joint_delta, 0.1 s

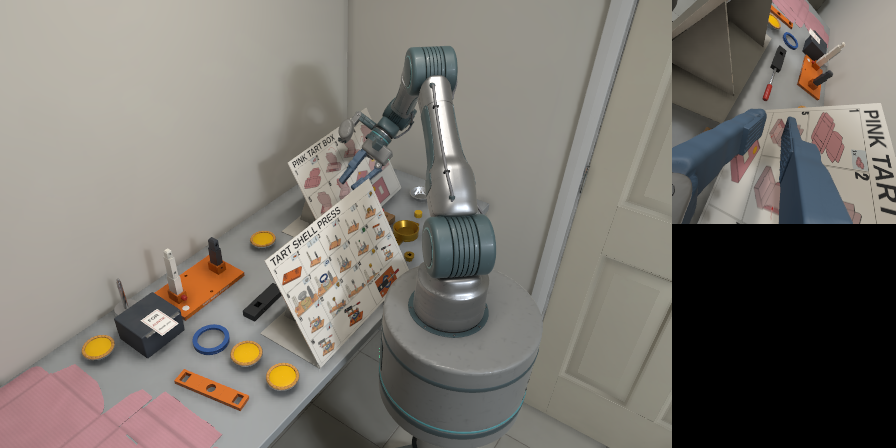R joints 67 50 86 43 79 6, 390 -425 203, 47 62 -63, 88 -26 40, 24. Torso joints 310. Base. Camera -8 939 1119, 24 -76 -60, -96 -30 0

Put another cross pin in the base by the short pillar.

R563561437525561560500
